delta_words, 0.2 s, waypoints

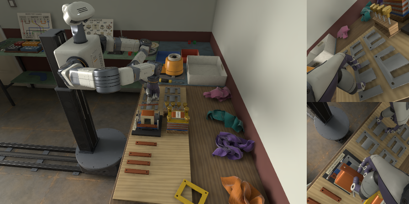R -35 670 840, -8 74 -67, 1 67 74, 6, tips 21 33 106, 19 62 108, 6 45 63, -10 43 55, -22 42 51. L -26 750 1087, 4 100 0, -100 4 3, 42, tips 15 -19 124, 24 -75 125, 6 -76 125, -10 -40 66, -21 -39 59. Base. Camera 807, -1 61 79, 100 2 0

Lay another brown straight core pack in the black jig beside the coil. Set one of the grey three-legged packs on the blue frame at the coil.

R right 5 down 33 away 25 tipnear 3 close 6t499517490i503483488m500500500r500500500l501499501 L near 1 open 1t500500500i500500500m500500500r500500499l500500500 B500500500
